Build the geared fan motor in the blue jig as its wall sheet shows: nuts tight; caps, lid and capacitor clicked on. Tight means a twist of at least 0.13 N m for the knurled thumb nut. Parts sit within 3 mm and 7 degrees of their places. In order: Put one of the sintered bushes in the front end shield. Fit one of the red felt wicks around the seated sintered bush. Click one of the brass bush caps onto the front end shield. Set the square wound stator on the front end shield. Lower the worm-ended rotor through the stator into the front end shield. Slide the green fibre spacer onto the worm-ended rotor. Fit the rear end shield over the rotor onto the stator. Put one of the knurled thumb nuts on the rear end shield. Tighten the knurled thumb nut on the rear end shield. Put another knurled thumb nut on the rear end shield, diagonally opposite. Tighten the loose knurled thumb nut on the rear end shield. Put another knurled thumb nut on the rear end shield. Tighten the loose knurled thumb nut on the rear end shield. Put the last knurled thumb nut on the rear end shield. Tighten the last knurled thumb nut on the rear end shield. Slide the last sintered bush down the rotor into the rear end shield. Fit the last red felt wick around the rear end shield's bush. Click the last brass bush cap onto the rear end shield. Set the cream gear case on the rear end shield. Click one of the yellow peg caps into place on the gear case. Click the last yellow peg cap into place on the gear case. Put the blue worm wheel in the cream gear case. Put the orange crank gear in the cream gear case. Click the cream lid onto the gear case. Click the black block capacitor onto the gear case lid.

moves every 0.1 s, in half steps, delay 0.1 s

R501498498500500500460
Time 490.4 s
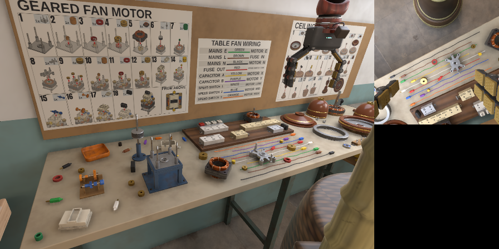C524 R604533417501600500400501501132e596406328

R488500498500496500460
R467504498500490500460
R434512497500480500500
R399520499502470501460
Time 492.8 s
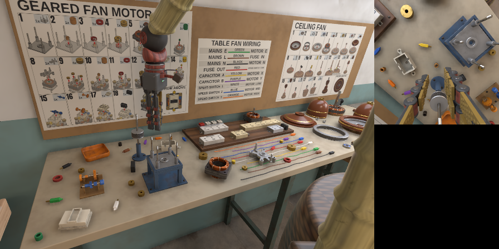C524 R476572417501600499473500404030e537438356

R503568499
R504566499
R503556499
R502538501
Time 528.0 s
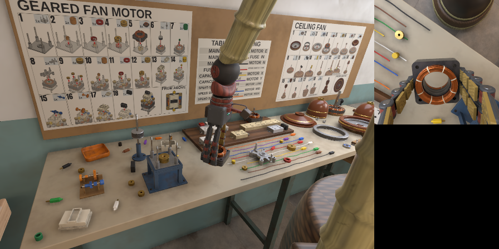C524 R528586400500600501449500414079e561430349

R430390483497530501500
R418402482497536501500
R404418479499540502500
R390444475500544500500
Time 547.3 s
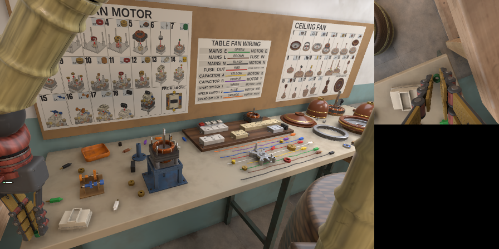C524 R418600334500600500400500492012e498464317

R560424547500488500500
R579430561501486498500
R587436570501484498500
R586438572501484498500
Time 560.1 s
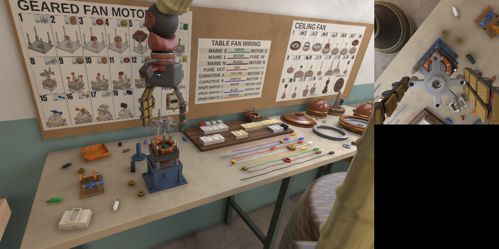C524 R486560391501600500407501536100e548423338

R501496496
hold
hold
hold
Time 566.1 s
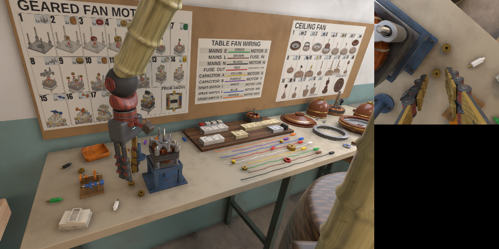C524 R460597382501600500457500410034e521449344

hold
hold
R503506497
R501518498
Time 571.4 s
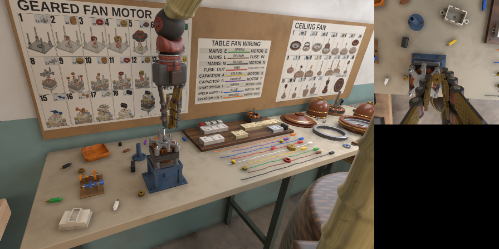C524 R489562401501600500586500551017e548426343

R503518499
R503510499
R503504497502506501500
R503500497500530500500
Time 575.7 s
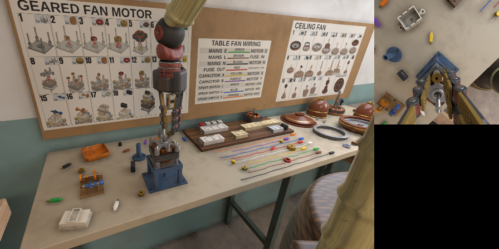C524 R490566401501600500596499474024e546428345

R503504497500400500500
R503502497502426501500
R501498496502484501500
R501496498500542500500
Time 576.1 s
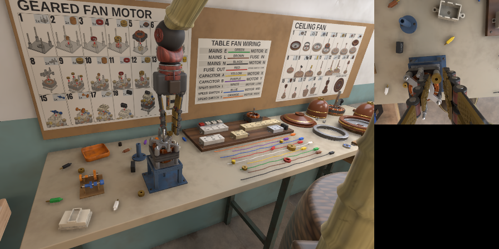C524 R490567401501600500590499543022e546428345

R501496498500586500500
R503496499500608500500
R503496499500618500500
R503496499500620500490
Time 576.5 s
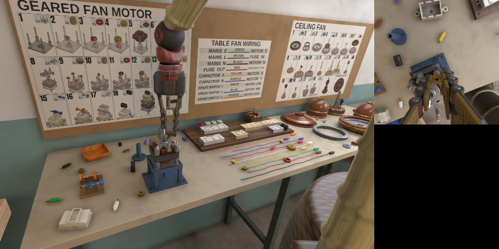C524 R489567401501600500600499495018e546428345

R503496499500620500500
R503496499500620500500
R503496499500620500500
R503496497500620500500
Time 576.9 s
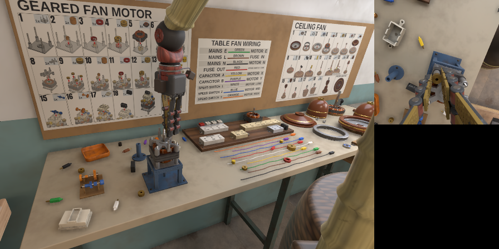C524 R490568401500600500560500420018e546428345

R503496497500620500500
R503496497500616500510
R503496497500600500507
R503496497500578500500
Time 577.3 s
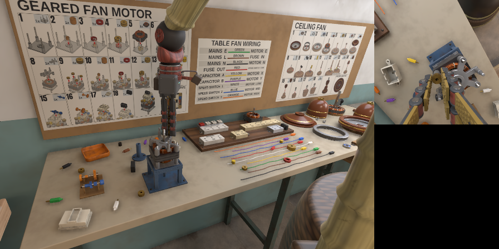C524 R490568401500600500479500402017e546428345

R503496497500546500500
R501496498500512500500
R501496498500472500500
R503494499500440500500
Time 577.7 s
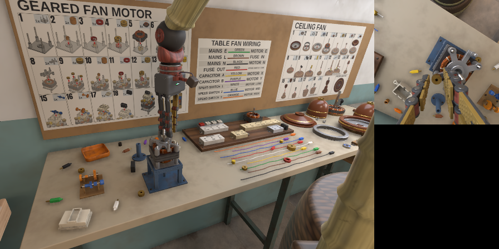C524 R490567401500600500446500416025e546428345

R503490499500412500500
R503488499500392500500
R503488499500382500500
R503490499500380500500
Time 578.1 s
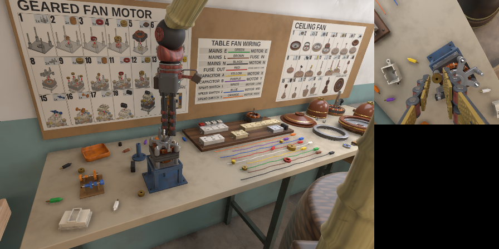C524 R490566401501600500501500400024e546428345

R503492499500380500500
R501496498500382500500
R501498498499382502500
R501500496499380502500
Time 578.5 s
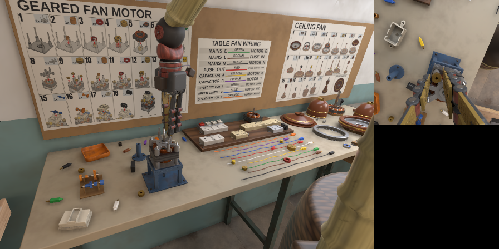C524 R490566401501600500577499436024e547428345

R503502497500380500500
R501504496502384501488
R501504496502400501500
R501502496500426500500
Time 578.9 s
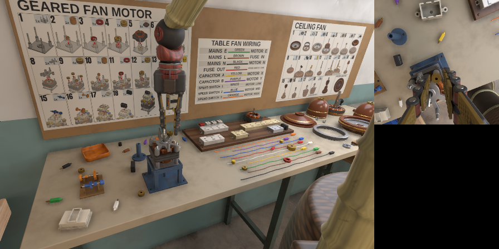C524 R490567401501600500599499516024e546428345

R501498496500484500500
R503498499499542502500
R503496499499586502500
R503496499500608500500
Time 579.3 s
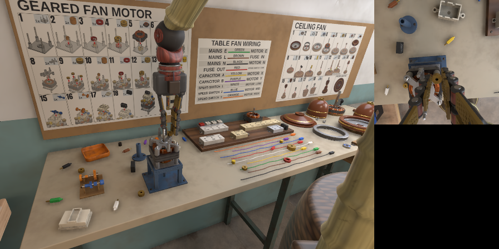C524 R489568401500600500595500532018e546428345

R503496499501618498500
R503496499500620500490
R503496499500620500500
R503496499500620500500
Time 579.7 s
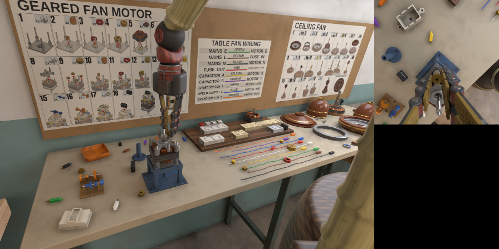C524 R489568401500600500588500453018e546428345

R503496499500620500500
R503496499500620500500
R503496497500620500500
R503496497500616500510
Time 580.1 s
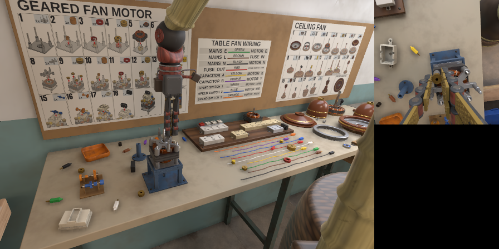C524 R489568401500600500521500402018e546428345

R503496497500600500507
R503496497500578500500
R503496497500544500500
R503496497500516500500
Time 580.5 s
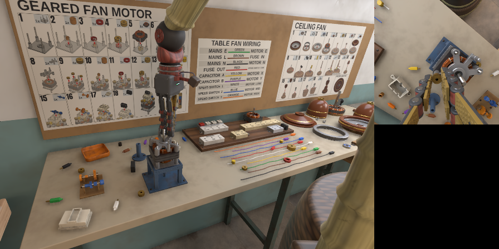C524 R490568401500600500451500413018e546428345

hold
hold
hold
hold
R503494499500472500500
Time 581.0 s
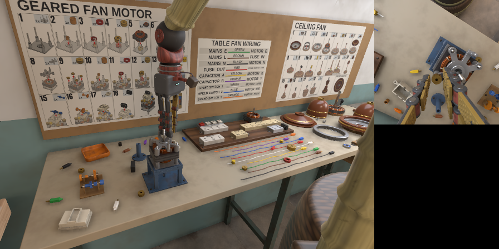C524 R490568401500600500445500416025e546428345

R502494501500440500500
R500490500500410500500
R503488499500392500500
R503488499500382500500
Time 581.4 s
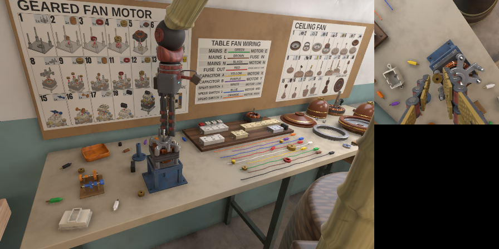C524 R490567402501600500490500400025e546428345

R503490497500380500500
R501494498500380500500
R501496498500380500500
R503498497500380500500
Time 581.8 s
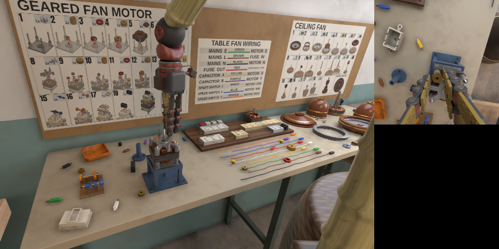C524 R490566402501600500569500428025e547428345

R503500497499380502500
R501502496499382502500
R501504496500384500487
R501504496500400500500
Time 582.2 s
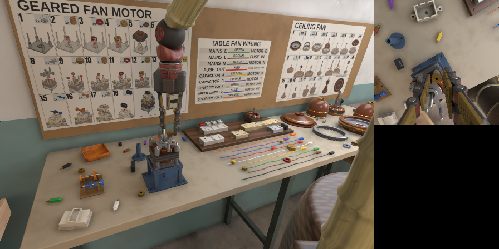C524 R490567401500600500600500505025e547428345

R501502496500426500500
R501498498502484501500
R503496499502542501500
R503496497500586500500
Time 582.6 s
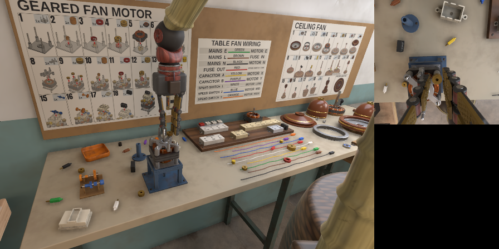C524 R489568401501600500592499538021e546428345

R503496499500608500500
R503496499500618500500
R503496499500620500500
R503496499500620500490
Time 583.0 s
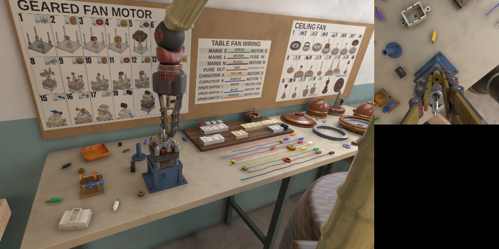C524 R489568401501600500593499463018e546428345

R503496499500620500500
R503496499500620500500
R503496499500620500500
R503496499500620500500
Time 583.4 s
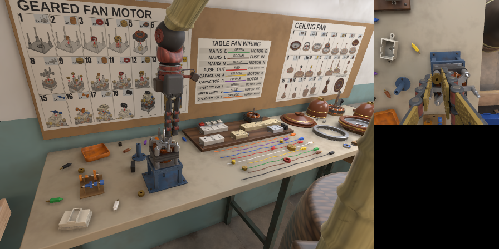C524 R489568401500600500532500405018e546428345

R503496499500616500510
R503496499500600500507
R503496499500578500500
R503496499500544500500
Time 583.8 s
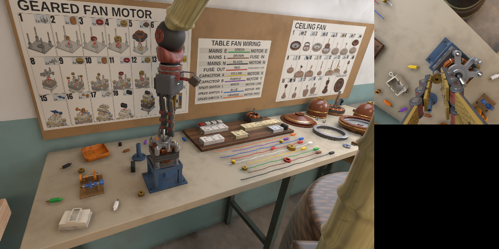C524 R490568401500600500457500410017e546428345

R503496499500512500500
R503496499500474500500
R503494497500442500500
R503490497500410500500
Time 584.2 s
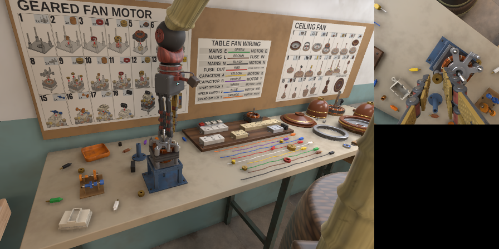C524 R490568402500600500457500410025e546428345

R501488498500390500500
R501488498500382500500
R503490499500382500500
R503492499500382500500
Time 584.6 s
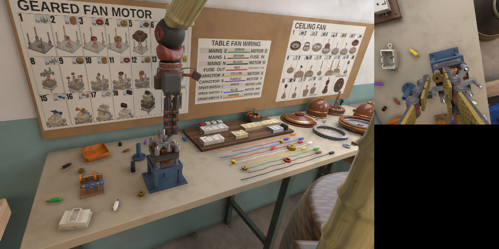C524 R490566402501600500533499406024e546428345

R503496497500380500500
R501498496499380502500
R501500496499380502500
R501502498502380501500
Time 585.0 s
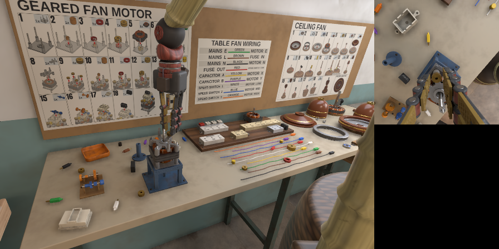C524 R490566401501600499593499463024e547428345

R501506496502384501488
R502504494500400500500
R503502497500426500500
R503498499500484500500
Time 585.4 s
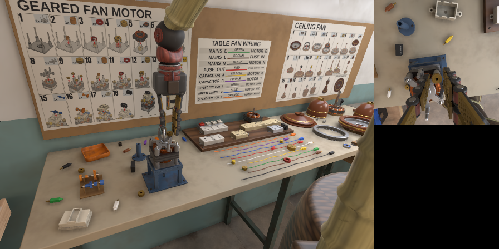C524 R489567401501600500592499539024e546428345

R503498499499542502500
R501496498500586500500
R501496498500610500500
R503496499500618500500
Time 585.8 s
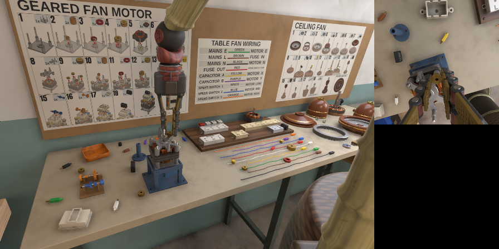C524 R489568401501600500600499505018e546429345

R503496499500620500490
R503496499500620500500
R503496499500620500500
R503496499500620500500
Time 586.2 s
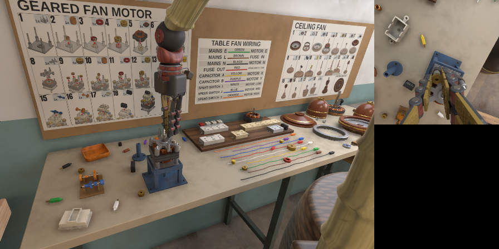C524 R489568401500600500568500427018e546429345

R503496499500620500500
R503496499500618500500
R503496499500616500510
R503496499500600500507
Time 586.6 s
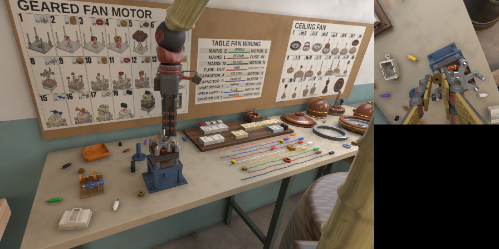C524 R490568401500600500490500401017e546428345

R503496499500578500500
R503496499500546500500
hold
hold
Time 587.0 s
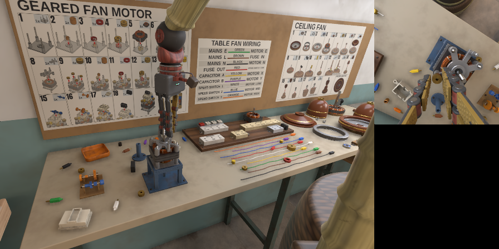C524 R490568402500600500445500416025e546428345

R501496496
Re486502510
hold
hold
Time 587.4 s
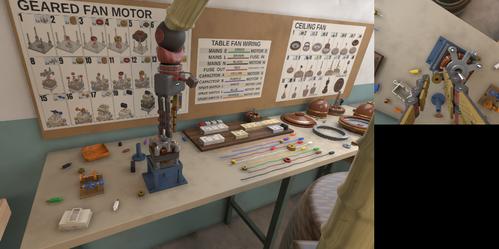C524 R490568401500600500445500416025e546428345

hold
hold
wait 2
R503496499500472500500
R503494499500440500500
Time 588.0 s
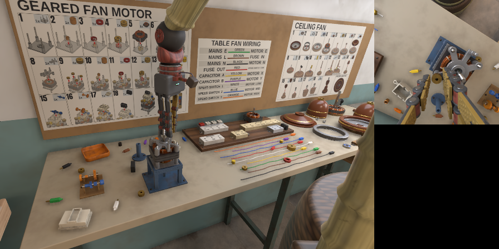C524 R490568401500600500447500415024e546428345

R503490499500410500500
R503488499500392500500
R503488499500382500500
R503490499500380500500
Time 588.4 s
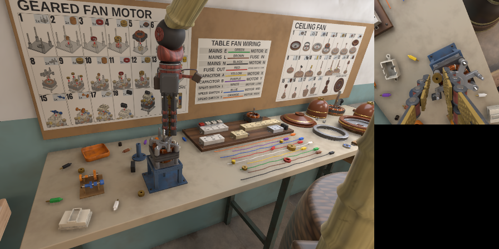C524 R490567402501600500511500401024e546428345

R503492499500380500500
R501494496500380500500
R501498496499380502500
R501500496499380502500
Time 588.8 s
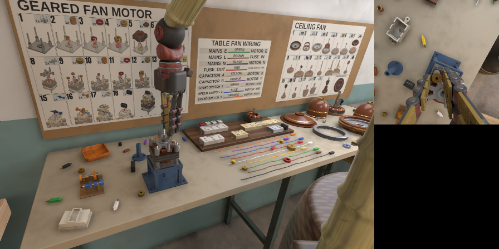C524 R490566402501600500583499445024e546427345

R503504497502382501500
R501504496502384501488
R501504496500400500500
R501502496500426500500
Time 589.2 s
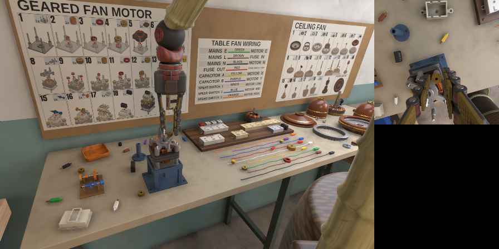C524 R490567401501600500597499525024e546428345

R503500497500484500500
R503496499499542502500
R503496499499586502500
R503496499500608500500
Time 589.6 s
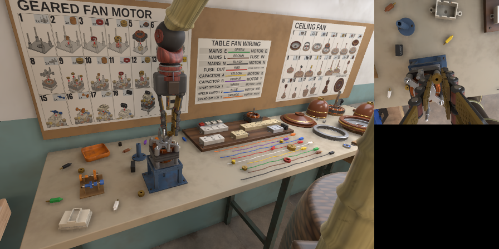C524 R489568401500600500597500524019e546428345

R503496499501618498500
R503496499501620498490
R503496499500620500500
R503496499500620500500
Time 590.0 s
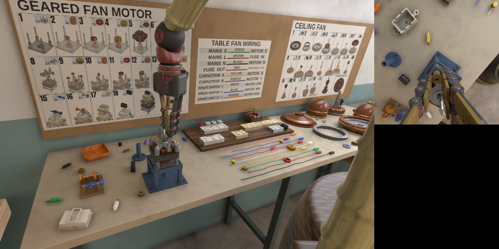C524 R489568401501600500583500444018e546428345

R503496499500620500500
R503496499500620500500
R503496499500618500500
R503496499500616500510
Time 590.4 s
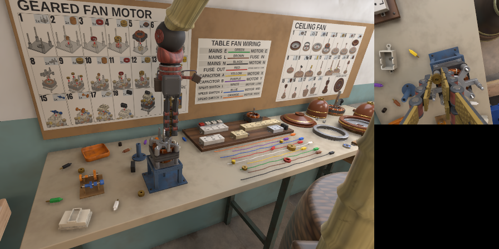C524 R490568401500600500511500401017e546428345

R503496497500600500507
R503496499500578500500
R503496499500546500500
R503496499500512500500
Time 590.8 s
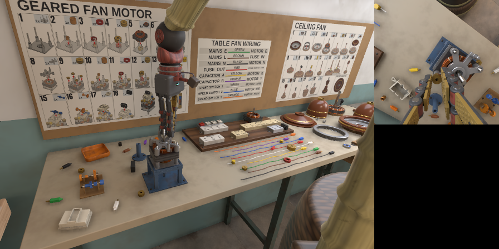C524 R490568401500600500448500415018e546428345

R501494498500474500500
R501494496500442500500
R503490497500412500500
R503488499500390500500
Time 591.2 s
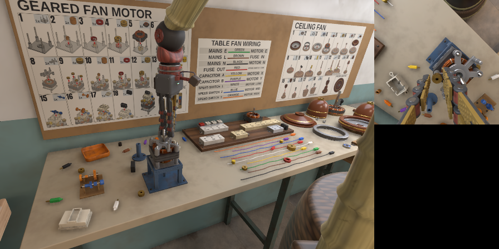C524 R490568401501600500470500404025e546428345

R503488499500382500500
R503490499500380500500
R503492499500380500500
R501496498499380502500
